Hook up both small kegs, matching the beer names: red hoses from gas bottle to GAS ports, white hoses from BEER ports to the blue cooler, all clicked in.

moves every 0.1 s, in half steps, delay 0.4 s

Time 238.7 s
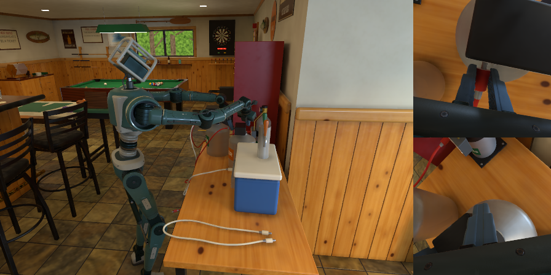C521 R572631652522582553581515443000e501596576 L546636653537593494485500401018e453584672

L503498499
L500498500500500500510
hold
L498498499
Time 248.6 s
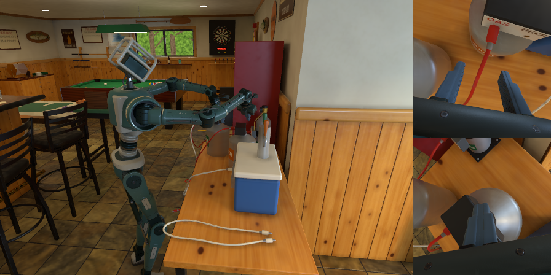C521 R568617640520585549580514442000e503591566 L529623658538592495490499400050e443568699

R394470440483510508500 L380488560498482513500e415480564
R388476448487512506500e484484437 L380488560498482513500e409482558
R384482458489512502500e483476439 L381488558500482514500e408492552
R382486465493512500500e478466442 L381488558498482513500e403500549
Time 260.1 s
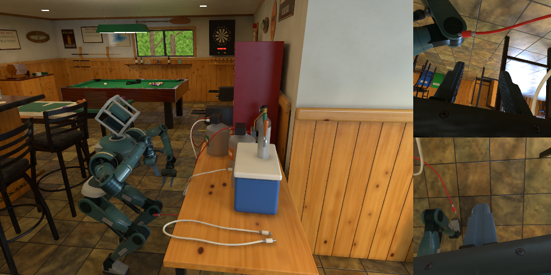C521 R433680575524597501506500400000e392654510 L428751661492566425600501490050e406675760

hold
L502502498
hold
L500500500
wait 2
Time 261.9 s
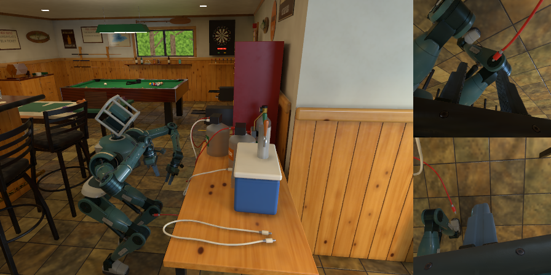C521 R433680575524597501506500400000e392655510 L431742658466590475553496415042e431665741

L516484482496570470500e514480470
L514488480492570472500e508484482
L510494478488572476500
L508496476486572476500
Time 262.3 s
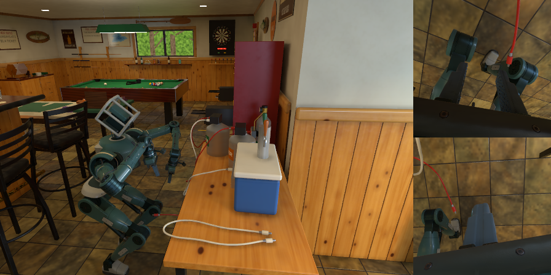C521 R433680575524597501506500400000e392655510 L434736656480598494504494400042e438658730

L504500474484572480500
L500506470482572484500
L496514470480572488500e500514504
L492520470480572490500e500516506
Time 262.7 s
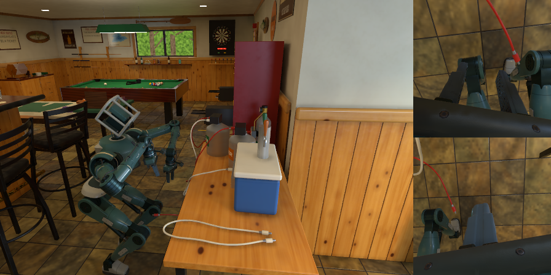C521 R433680575524597501506500400000e392655510 L437734651497600493451492413042e439655726

L488526470480572494500e502524500
L483534468480574498500e506530494
L479540468482576500500e510538488
L475548468484576502500e516542474
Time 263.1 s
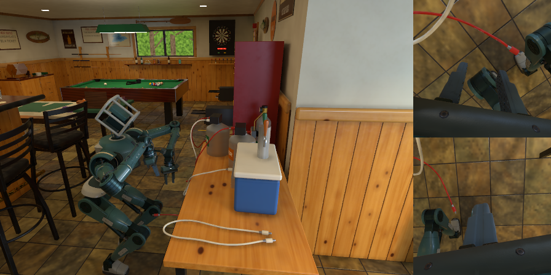C521 R433680575524597501506500400000e392654510 L436735646501598482417491445042e440657727

L471556468486576504500
L469562468488576504500
L468568471490576506500
L470566470490576508500
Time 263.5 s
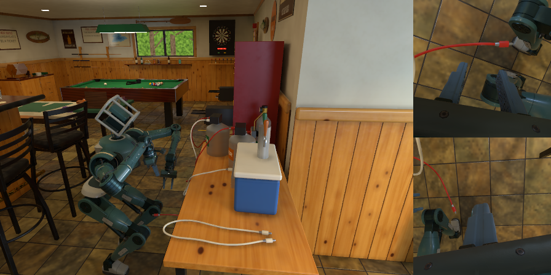C521 R433680575524597501506500400000e392655510 L432744638488595470401489505042e441663725

L468568473492576508500
L468568473492576508500
L470568474494576510500e505554408
L474564476496572510500e498548406
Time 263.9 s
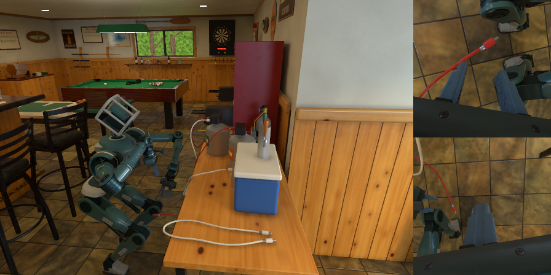C521 R433680575524597501506500400000e392654510 L427755633470592474415487551042e445674715

L484540486498546504500e495534440
hold
L500502500
L500500500500500500500
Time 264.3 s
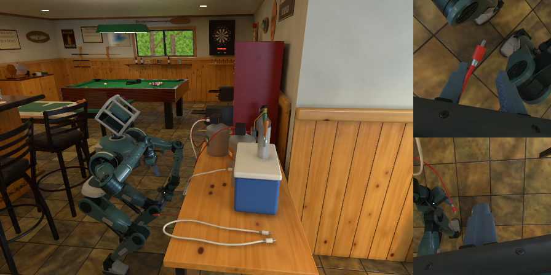C521 R433680575524597501506500400000e392654510 L419772626452587494462485591042e446688698

L500500500
hold
R502508496502502502540
R506544478514508506540
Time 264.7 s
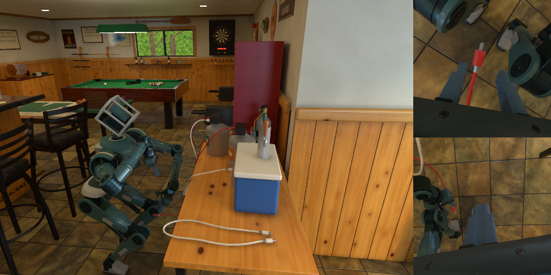C521 R433680575524597501506500400000e392655510 L418775625450587500475485596042e445692691

R511582462528516512540
R513608468534518515540
R516616490534514517540
R514618514534508517540
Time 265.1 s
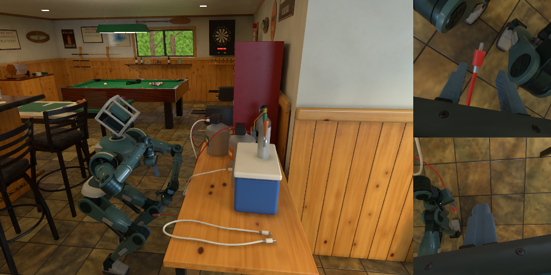C521 R433681574524597503505502400000e392655510 L418775625450587501476485596042e445692691

R514616528534504517539e486540496
R515612540534500517500e506534504
R515610546532496515500e518542510
R513610550532494515500e528550516
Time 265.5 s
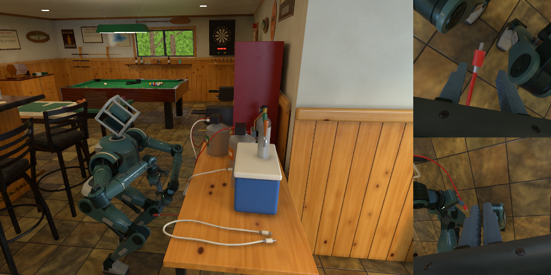C521 R436705569513596524492525404010e379667503 L418775625450587501475485596042e445692691

R513610552532494515500
R515608552532494513500
R515608552532492511500
R515606554532490511500
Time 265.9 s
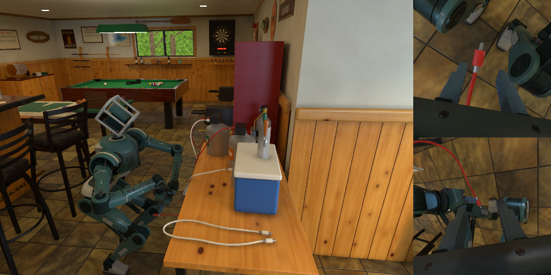C521 R438726576503590544489544411041e379676504 L418775625450587501475485596042e445692691

R513604556530490512500
R513602560528488510500
R511598568526484510500
R509590578524480510500e554574597
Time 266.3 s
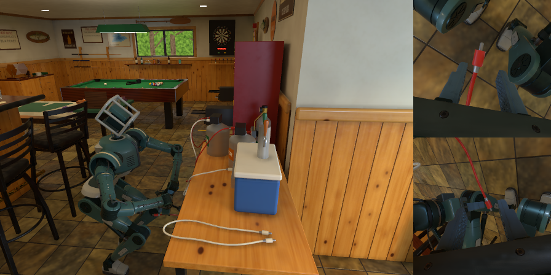C521 R441752588490575566487564425044e386689509 L418775625450587501475485596042e445692691

R507580588520480508500e556564611
R506568596514478508500e556552625
R504556596508476506500
R501534564504484504500
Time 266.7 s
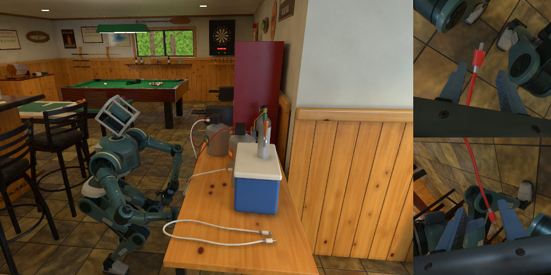C521 R443771600478560577488577437044e395707523 L418775625450587501475485596042e445692691

R500514524
hold
hold
hold
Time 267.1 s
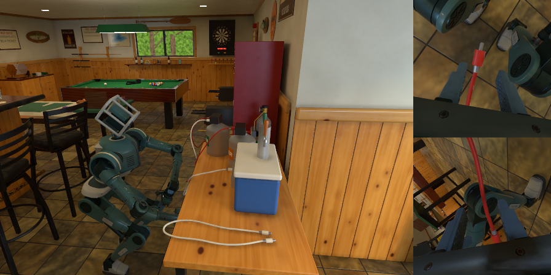C521 R444787622460548578494584446044e407719549 L418775625450587501475485596042e445692691

hold
R502500498
R502500496
hold
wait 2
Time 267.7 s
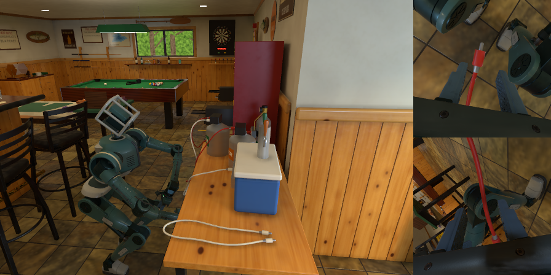C521 R444788622460548578494584445044e409720554 L418775625450587501475485596042e445692691

R492510514
R484520530
R481524538
R481524538
R481524536
